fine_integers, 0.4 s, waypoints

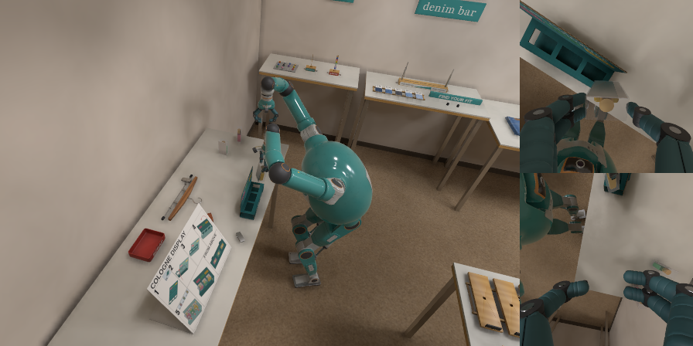R 361 -248 311, -1 0 -100, 100 -5 -1, 42, tips 0 -30 129, 12 29 130, -12 29 131. L 385 -24 178, 13 -3 -99, 20 -98 6, 53, tips 0 36 146, 12 -35 147, -12 -35 146. Base. Camera 581 1285 1307, -10 -74 -67, -99 9 6
36056,-24845,31119,-22713,-21620,109,4242,0,-3041,12933,1151,2900,13035,-1152,2922,13080,38520,-2350,17847,30725,3202,1948,5338,0,3587,14572,1152,-3464,14674,-1152,-3457,14638,0,0,0

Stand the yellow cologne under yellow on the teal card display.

36087,-24824,31102,-22716,-21622,130,4271,0,-3047,12932,1152,2890,13022,-1152,2932,13071,39525,2683,18697,29812,-4189,2456,3841,0,2525,14415,1152,-2669,14565,-1152,-2660,14530,2,13,1
